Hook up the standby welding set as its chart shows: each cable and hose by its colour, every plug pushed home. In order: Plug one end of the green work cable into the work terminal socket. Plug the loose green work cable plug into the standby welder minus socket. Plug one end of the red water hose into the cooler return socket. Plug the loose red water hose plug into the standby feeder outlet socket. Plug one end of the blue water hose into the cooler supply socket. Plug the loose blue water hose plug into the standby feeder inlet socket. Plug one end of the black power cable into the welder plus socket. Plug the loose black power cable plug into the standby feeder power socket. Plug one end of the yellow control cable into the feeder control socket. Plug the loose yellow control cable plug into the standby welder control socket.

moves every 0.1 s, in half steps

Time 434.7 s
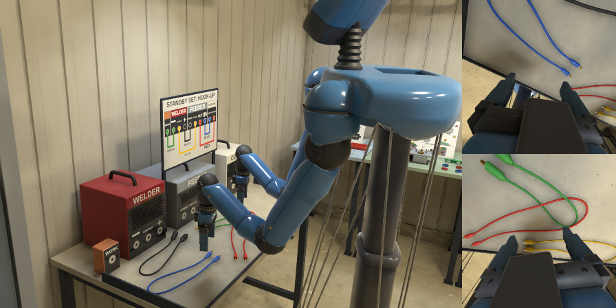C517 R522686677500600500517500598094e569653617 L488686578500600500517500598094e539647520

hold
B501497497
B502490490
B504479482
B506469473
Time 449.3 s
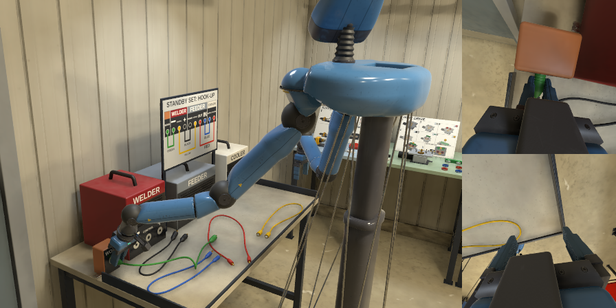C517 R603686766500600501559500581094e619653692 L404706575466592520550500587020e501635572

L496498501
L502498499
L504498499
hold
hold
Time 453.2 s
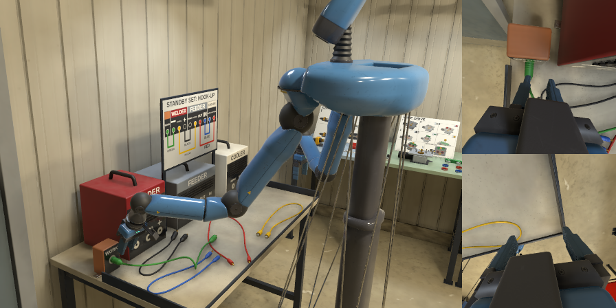C517 R603686766500600500559500581094e619653692 L414694579467591525560500580034e512643572

L582498571499542498500
L591500581500548500500
L596502581500550500500
L596502581499550498500
L598502583499550498500
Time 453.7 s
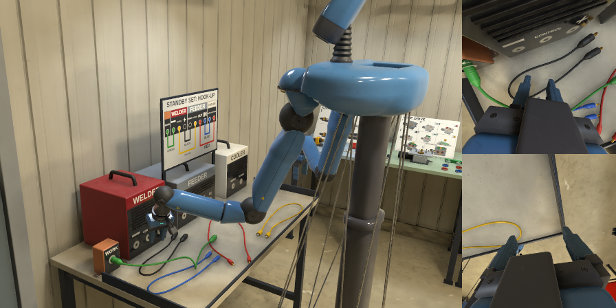C517 R603686766500600500559500581094e619653692 L440694600481592535589501546034e528652578

L596502581499550498500
L598502581501552497500
L598500581502552499500
L598500581500550500500
L597500579499550498500
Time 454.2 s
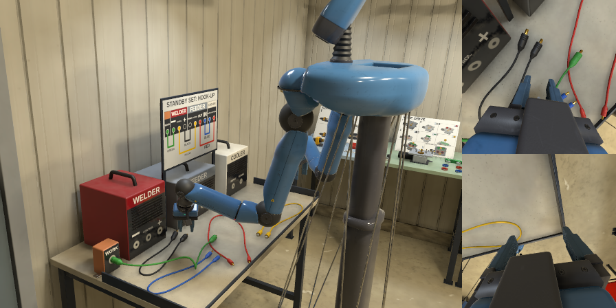C517 R602686766500600500559500581094e619653692 L467694623500592539600501499034e542656582

L596500577499550498500
L593508574500548500500
L584520566502544499500
L564534552501534497500
L541550534499522498500
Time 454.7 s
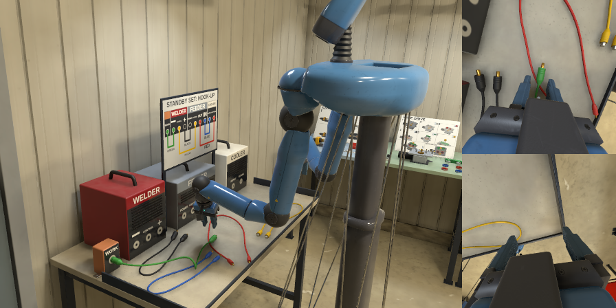C517 R603686766500600500559500581094e619653692 L488700640515592536592500462034e550657583

L523550517500512500500
L508536506502504499500
L500520500
L499508498
hold
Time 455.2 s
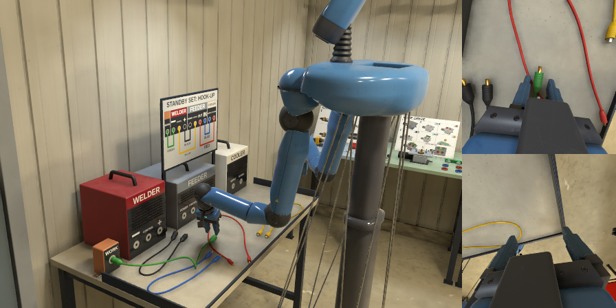C517 R602686766500600500559500581094e619653692 L490707641516592536591500459034e551657583

hold
hold
L501508502500498500495
L503516501500496500500
L502526499
L500530500
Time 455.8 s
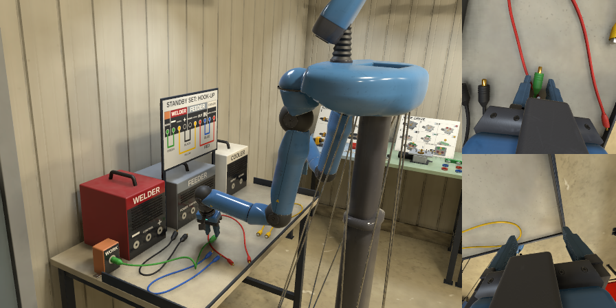C517 R603686766500600500559500581094e619653692 L491711641516592536592500460029e552657583

L500526500
L502518499
L511508494
L520502491
L522500490
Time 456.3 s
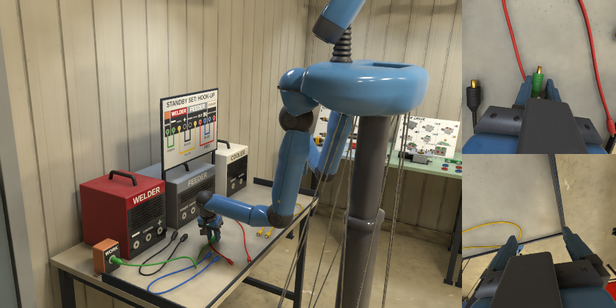C517 R602686766500600500559500581094e619653692 L493715640516592536592500460029e554657581

L516500492
L509508497
L502514499
L500510500
hold
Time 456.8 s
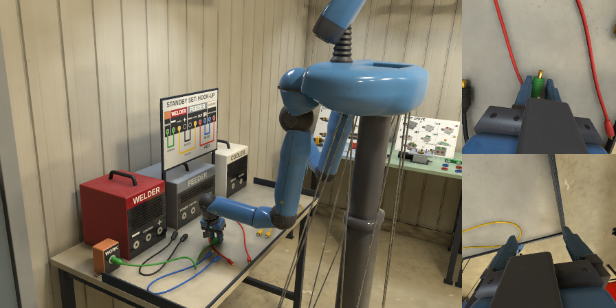C517 R603686766500600500559500581094e619653692 L495717639515592536592500460029e556657580

L500500500
hold
hold
L498500494
L494500487502500499471
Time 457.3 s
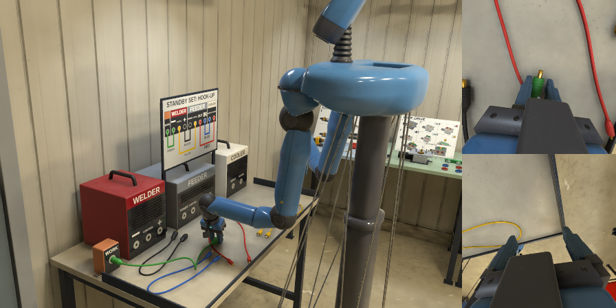C517 R603686766500600500559500581094e619653692 L495717639515592536592500460029e556657580

L494500489
L498500494
hold
hold
hold
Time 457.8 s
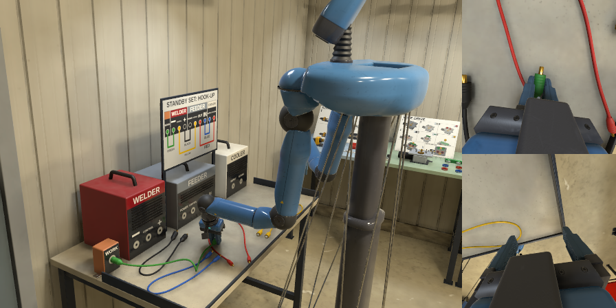C517 R603686766500600500559500581094e619653692 L494717637516592537592500460020e556657580

hold
L500488500
L500472500
L500448500
L499424498500498500500
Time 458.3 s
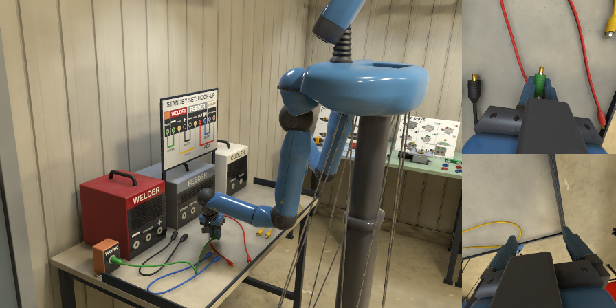C517 R602686766500600500559500581094e619653692 L494708637515592537592500461020e556657580

L491418492500490500500
L476428487499478498500
L454450478499464498500
L434476468500450500500
L424494463500440500500
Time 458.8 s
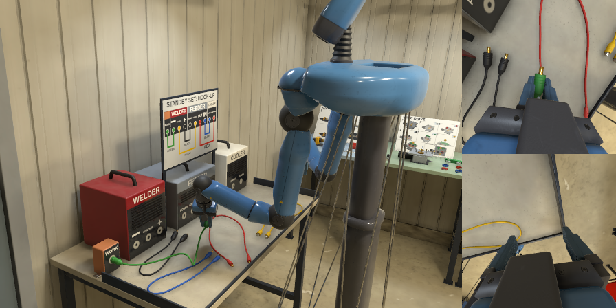C517 R603686766500600500559500581094e619653692 L482695631503592540600500493020e554657580

L419498460500438500500
L415500462501438502500
L413500462501438502500
L410500461498436501500
L410498461498436501500
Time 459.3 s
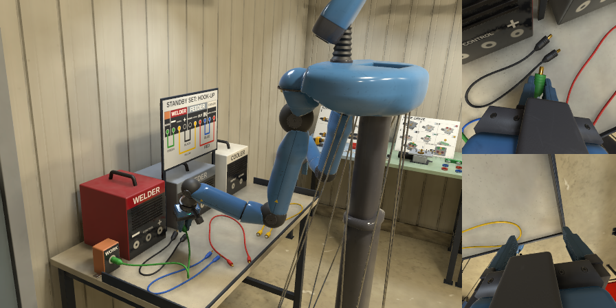C517 R603686766500600500559500581094e619653692 L458694620480592535586499551020e547656581

L411498463501438502500
L411500463501438502500
L424502469498446501500
L441504476498460501500
L463506485499476503500
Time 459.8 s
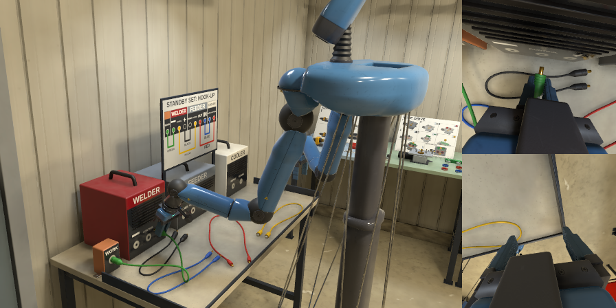C517 R602686766500600500559500581094e619653692 L439695612466592522554500584020e536654583

L484508495501488502500
L496508499
hold
hold
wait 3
L503500501
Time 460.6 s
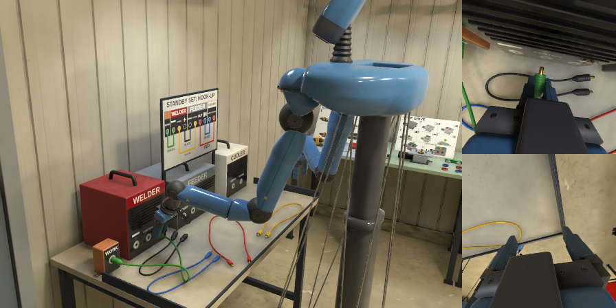C517 R602686766500600500559500581094e619653692 L436697612465591521550500587020e535654583

hold
hold
L494498489499500498500
L487500475
L478504461497500497500
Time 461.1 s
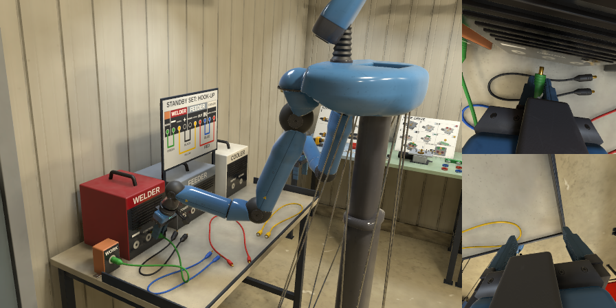C517 R603686766500600500559500581094e619653692 L435697609465592520550500587020e534653583

L469508452496500495500
L464522455496498495500
L464536468497500497500
L474536486499500498500
L485530499
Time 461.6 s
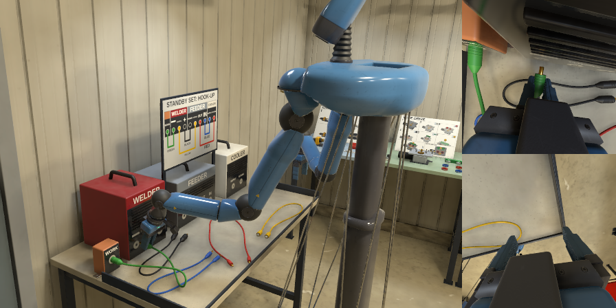C517 R602686766500600500559500581094e619653692 L426704600469593518550500587020e524650581

L487516506
L488504508
L486498507
L484498508
L486498509
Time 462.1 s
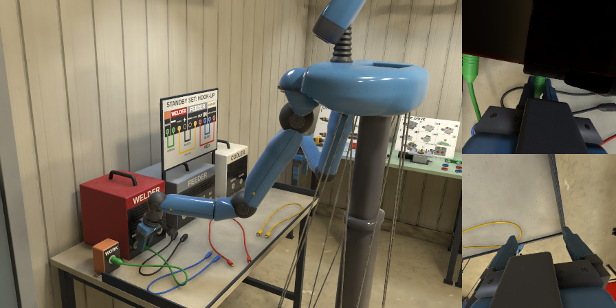C517 R603686766500600500559500581094e619653692 L423706602469593518550500587020e520648582

L486500509
hold
L493500504
hold
hold
L487500506
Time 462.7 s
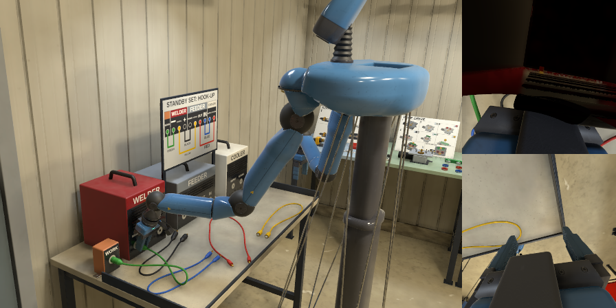C517 R603686766500600500559500581094e619653692 L421706602469593518549500587020e518647583

L482500510
L475500515
L470500517
L474500515
hold
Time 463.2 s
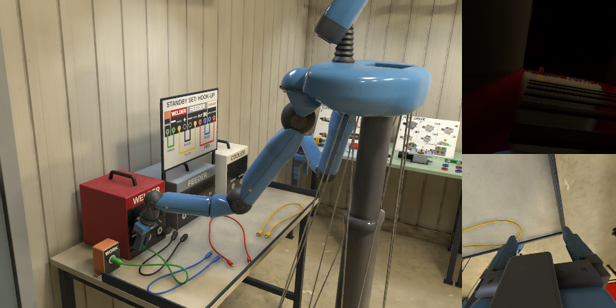C517 R603686766500600500559500581094e619653692 L420706603470594517549499587020e515645583

L482500510
L489500506
L498500501
L506500498
L508500497
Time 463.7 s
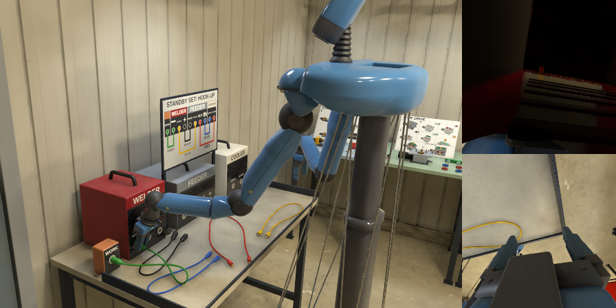C517 R602686766500600500559500581094e619653692 L420706603469593518549500587020e518647583

hold
hold
L502496499500500500500 B500500500
hold
hold
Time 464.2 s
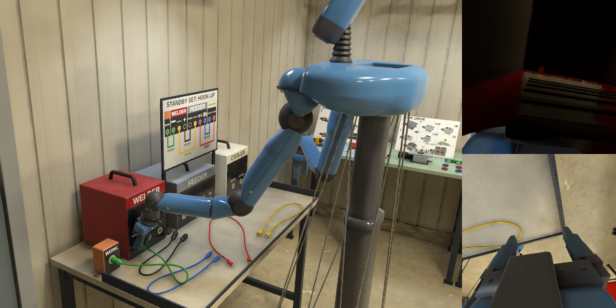C517 R602686767500600500559500581094e618653692 L420706603469593518549500587020e518647583

hold
L502498499
hold
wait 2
R499500498500498500460 L502498499500500500514
R492500488505494502460
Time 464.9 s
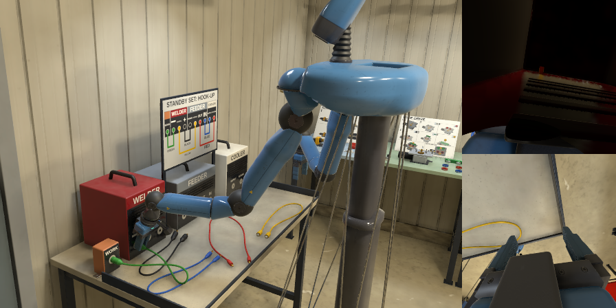C517 R602686766500600500559500581094e618653692 L420706603468593518549500587020e518647583

R478498474510486505460
R459498449508474506500
R444500429506464506500
R432500413503456508460
R424500403500450506460 L500498500
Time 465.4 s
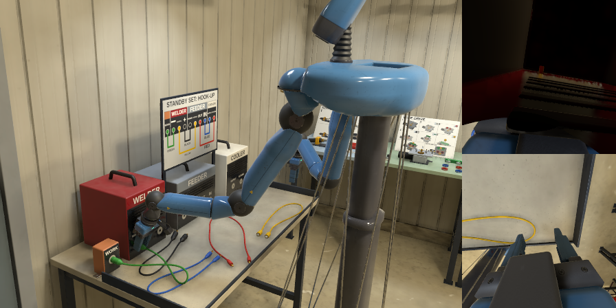C517 R592686753494600507538496592061e620657677 L420706603468593518549500587034e518647583

R422500402498448507473 L506488498
R422500402496448508500 L513474494
R423500400496448508500 L516456490
R425500399496450508500 L518440492500502500500
R425498399494450508500 L528434490500506500500
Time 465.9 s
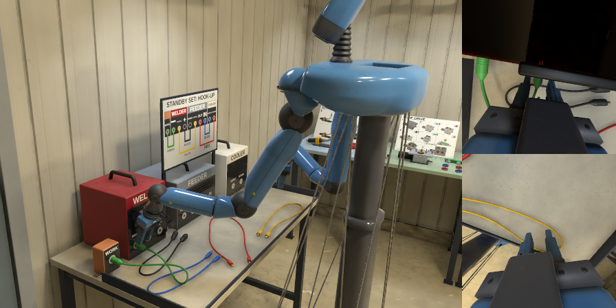C517 R570686726487599500490498599026e623658666 L423698602468593518550500587034e521648582

R423498400494448508500 L544438487499510498500
R423500400494448508500 L570456482499516498500
R423500400493448509500 L594474478499522498500
R422500398493448509500 L609488473499528498500
R425498399493450509500 L613498472499530498500
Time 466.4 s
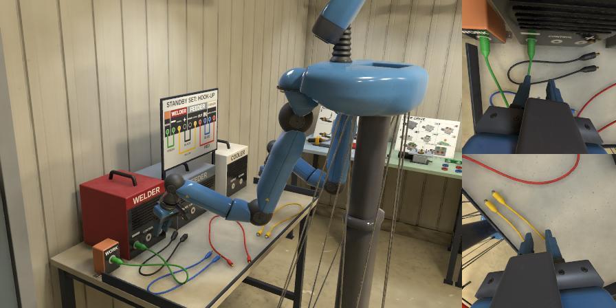C517 R546686695483598487440500580026e622658666 L444686596472593523564501577034e537654579

R425498399493450509500 L607502474499526498500
R425498399492450507500 L594502478499524498500
R425498399489448506500 L566502483499518498500
R423498400489448506500 L541504490499510498500
R423498400491450503500 L520504495
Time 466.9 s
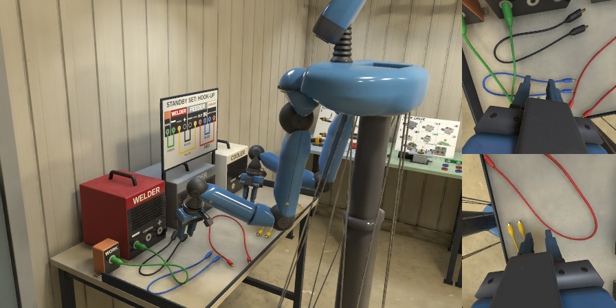C517 R526686666487595472409500541026e608656668 L466686590477594526577501563034e555657578

R425498399491450503500 L504502499499502498500
R428498402491450503500
R434500408490454501500
R448508429492464501500
R465518453494476502500
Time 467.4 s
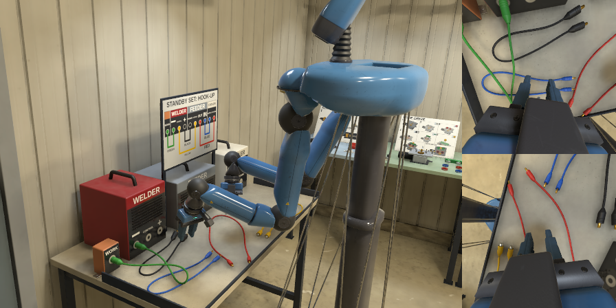C517 R508687641501593462400500499026e586649665 L467686590478594526578500563034e555657578

R481520475496488501500 L503498501
R494518494498496501500
R498510501
hold
hold
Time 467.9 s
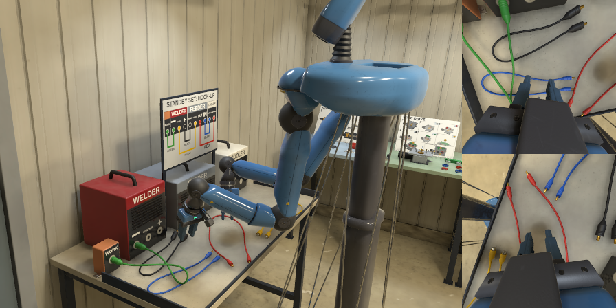C517 R506691638503592460400500493026e583648664 L467686590478594526578500563034e555657578

hold
B500500504
B499499516
B497498531
B495498546
